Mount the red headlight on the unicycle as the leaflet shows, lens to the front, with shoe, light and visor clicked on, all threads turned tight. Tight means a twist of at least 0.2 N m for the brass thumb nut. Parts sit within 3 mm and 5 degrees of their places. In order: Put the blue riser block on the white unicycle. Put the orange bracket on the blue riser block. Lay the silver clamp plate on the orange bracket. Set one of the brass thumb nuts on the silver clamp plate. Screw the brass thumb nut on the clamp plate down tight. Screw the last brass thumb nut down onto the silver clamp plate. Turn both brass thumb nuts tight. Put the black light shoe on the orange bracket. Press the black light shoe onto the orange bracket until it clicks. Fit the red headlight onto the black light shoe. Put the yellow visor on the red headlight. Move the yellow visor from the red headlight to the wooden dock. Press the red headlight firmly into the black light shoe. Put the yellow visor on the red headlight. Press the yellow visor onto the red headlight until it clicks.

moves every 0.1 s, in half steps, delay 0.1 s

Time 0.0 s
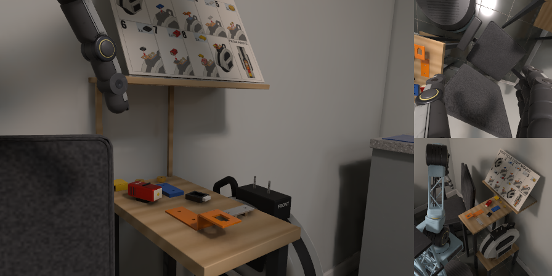C509 R458507323501600500440500420152t500408676i530590678m500590678r470590678e551374352

hold
B495500500
B483500500
B467500500
B454500500
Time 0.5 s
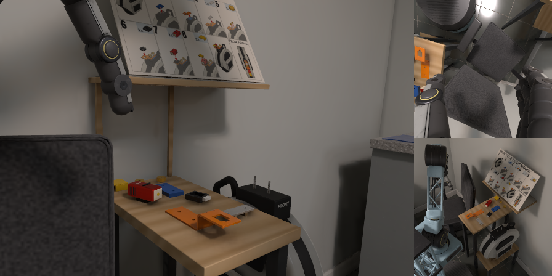C509 R461508321501600500440500420152t500408676i530590678m500590678r470590678e553374350

B446500500
B444500500
B448500500
B459500500
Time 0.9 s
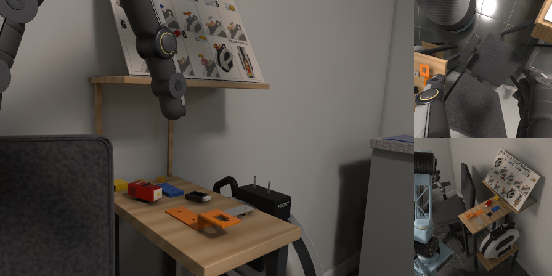C509 R479507308501600500440500420152t500408676i530590678m500590678r470590678e569374338

B474500500
hold
hold
hold
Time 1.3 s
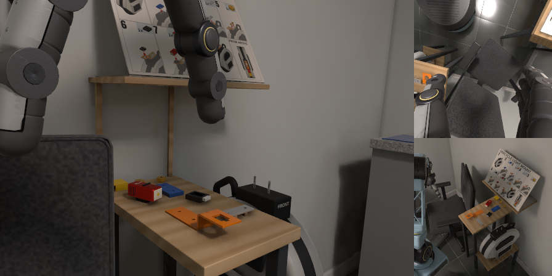C509 R487507302500600500440500420152t500408676i530590678m500590678r470590678e579374331

hold
hold
hold
hold
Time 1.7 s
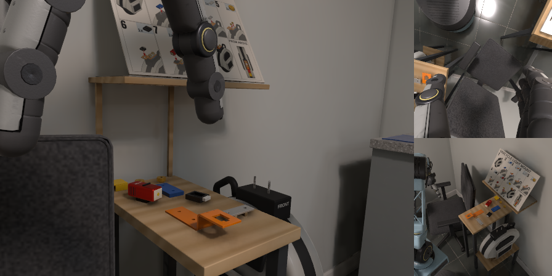C509 R486507302501600500440500420152t500408676i530590678m500590678r470590678e579374331

Ri500504498r500504498
Ri500515493r500515493
Ri500524487r500524487
Ri500527483r500527483
Ri500520485r500520485
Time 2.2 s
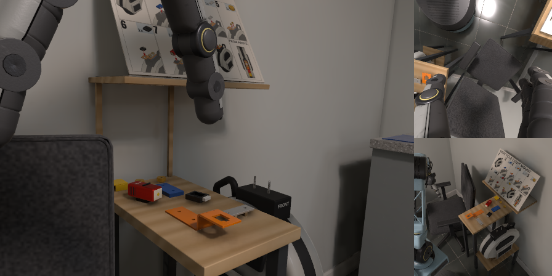C509 R486507302501600500440500420152t500408676i530604672m500590678r470604672e579374331

hold
hold
hold
R515506521498524498500t500501500m500499500
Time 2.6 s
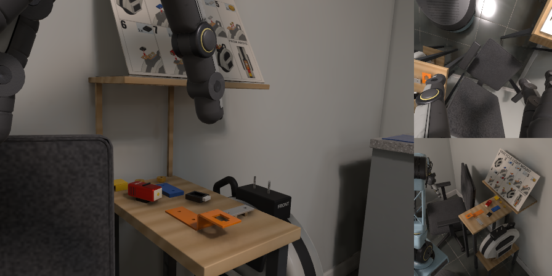C509 R486507302501600500440500420152t500407676i530624657m500590678r470624657e579374331

R529514544494550498500t500504500m500496500
R540520565492570497500t500508500m500492500
R543524575490578497500t500510500m500491500
R543526579490582499500t500510499m500490499
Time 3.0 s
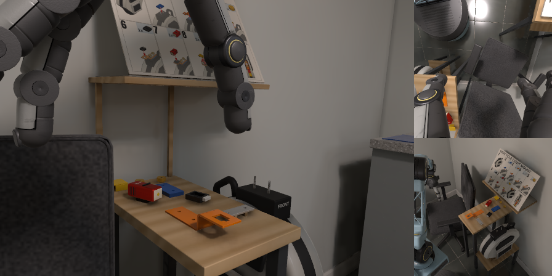C509 R491510310501600497419499441150t500412676i530624657m500585679r470624657e583373332

R543528581490582499500t500509499m500490499
R541528581488582501500t500507500m500490500
R538530585488582503500t500506500m500490500
R536532589490582505500t500507500m500490500
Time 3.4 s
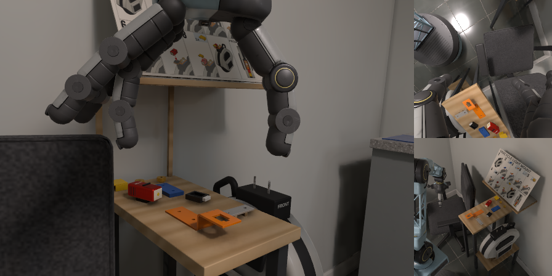C509 R500515326497599489400497497125t500423676i530624657m500572678r470624657e589370335

R534532588492582505500t500507500m500489500
R532532590491580507500t500508500m500489500
R528534594493580510500t500508499m500489500
R526536598495582512500t500508499m500489500
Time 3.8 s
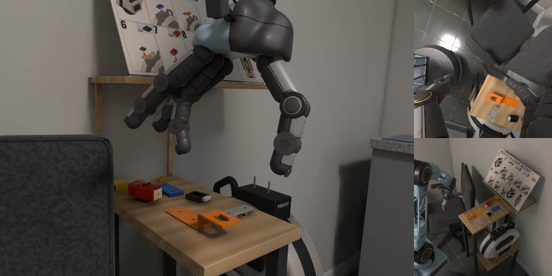C509 R507522344486598487415495553104t500431676i530624657m500559678r470624657e594369338

R521538600497582512500t500509500m500495500
R517538601497582512500t500509500m500495500
R513540607499580512500t500509500
R507542611503580514500t500509500m500498500
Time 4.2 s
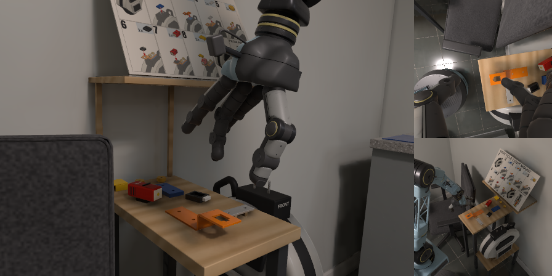C509 R511530364473596496460493591086t500441676i530624657m500550678r470624657e594370342

R501542612505578514500t500501500i500499501m500493499r500499501
R492540614505576512500t500512499i500497503m500478496r500497503
R484540615507570511500t500502500i500501500m500501500r500501500
R476540613509564511500t500502500
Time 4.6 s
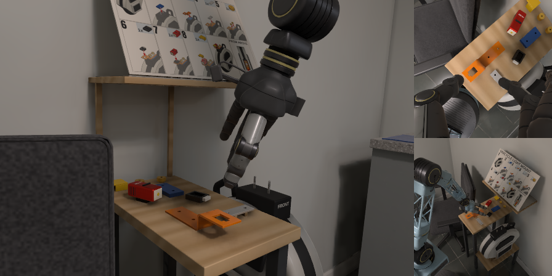C509 R512538388467593514516491598068t500448676i530623658m500540677r470623658e586374348

R469538610509560509500i500501499m500512502
R461536612509554509500
R451536607512548507500
R447532605512542505500
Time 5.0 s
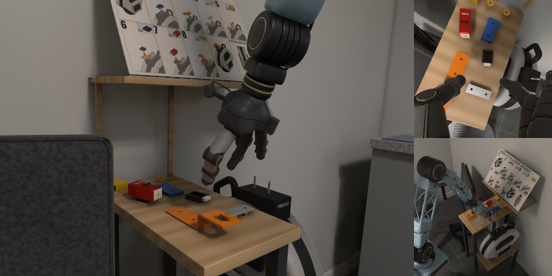C509 R507546412472590532557489581073t500450676i530624657m500547678r470625657e568383348

R439528600510534505500
R434524594510528503500
R436524590510522503500
R439518568508514503500
